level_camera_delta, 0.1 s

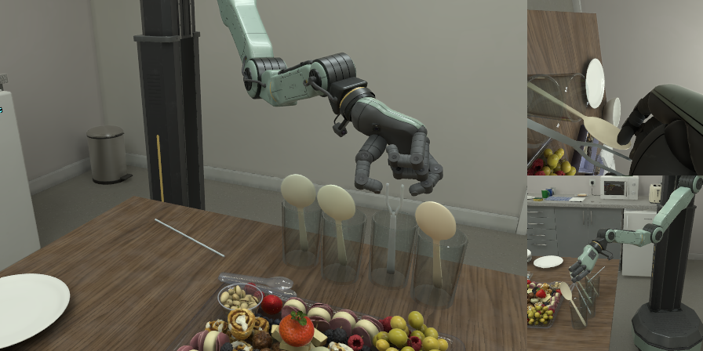R 213 287 668, -17 66 -73, 96 -6 -28, 23, tips 22 27 129, 22 86 131, 8 52 89, -13 48 79. Camera 490, 0 36 93, 100 -1 0

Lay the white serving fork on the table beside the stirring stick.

R500502499500500500499t500500500i500500500m500500500r500500500
